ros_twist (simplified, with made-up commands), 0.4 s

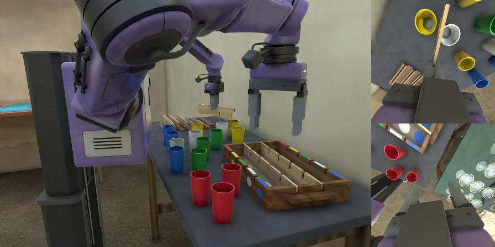R 400 -263 248, 0 0 -100, 74 -67 0, 75. L 418 492 148, 0 1 -100, -74 -68 -1, 4. Base. Camera 183 -761 384, 7 97 -24, 100 -8 -3

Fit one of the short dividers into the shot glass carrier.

right_twist: {linear: {x: 0.000, y: 0.000, z: 0.000}, angular: {x: 0.00, y: 0.00, z: 0.00}}
right_gripper: {position: 0.075}
left_twist: {linear: {x: 0.050, y: -0.242, z: -0.003}, angular: {x: -0.01, y: -0.02, z: 0.52}}
left_gripper: {position: 0.000}
cmd_vel: {linear: {x: 0.000, y: 0.000}, angular: {z: 0.000}}
